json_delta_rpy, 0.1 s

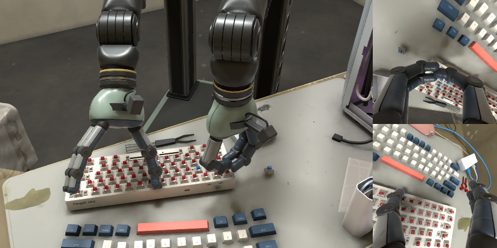R 771 94 72, 67 24 -70, 66 -63 41, 126, tips 0 -72 146, 12 74 147, -12 74 147. L 659 250 45, 6 4 -100, 85 -53 3, 0, tips 0 6 128, 12 -1 129, -12 -2 129. Camera 1132 362 576, -69 -28 -66, -35 93 -2

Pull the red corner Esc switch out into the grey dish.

{"right": {"position": {"x": 0.7, "y": 0.0, "z": -0.8}}, "left": {"position": {"x": 0.7, "y": 0.3, "z": -0.8}}}
